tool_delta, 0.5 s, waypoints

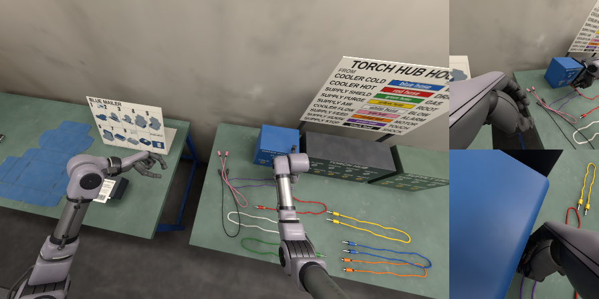R 292 814 269, -44 86 25, 83 49 -25, 7, tips 13 35 125, 21 58 126, 5 56 126, -12 43 56, -28 40 51. L -243 595 200, 63 72 -29, -27 -14 -95, 23, tips 15 -28 124, 22 -66 125, 5 -66 125, -11 -40 66, -27 -38 59. Base. Head 0 64. Camera 873, 0 90 44, 100 0 0

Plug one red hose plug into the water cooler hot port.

R526495501500504498493t507539480i498479491m500481489r500499500l500500500 L500499500500500500501t500500500i500500500m500500500r500500499l500500500 B500500500 E500500
